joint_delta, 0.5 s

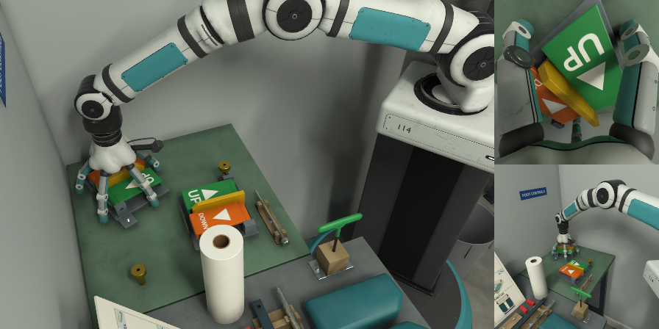R joints 54 68 53 0 59 -38, 481 -571 13, 0 0 -100, 96 -26 0, 158, tips 0 -96 143, 92 -30 143, 57 78 143, -56 77 143, -91 -30 143. Torso joints 678. Base. Camera 918 59 754, -61 -40 -69, -54 84 0

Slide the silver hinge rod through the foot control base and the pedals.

R500450516500533500500t500500500i500500500m500500500r500500500l500500500
